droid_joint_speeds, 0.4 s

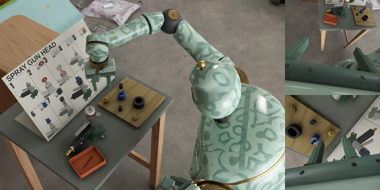R joints 135 32 -112 84 -100 104 -103, 603 -191 131, 0 0 -100, 89 45 0, 42. L joints 78 80 31 142 -88 127 -4, 276 272 317, 61 -45 -65, -60 -80 -1, 110. Torso joints 157. Base. Camera 213 651 1125, 17 -64 -75, -96 -27 1

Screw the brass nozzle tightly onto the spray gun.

[-0.19, 0.14, -0.06, 0.13, -0.07, -0.26, -0.50, 0.62, 0.00, 0.00, 0.00, 0.00, 0.00, 0.01, 0.00, 0.00, 0.000, 0.000, 0.000, 0.000]
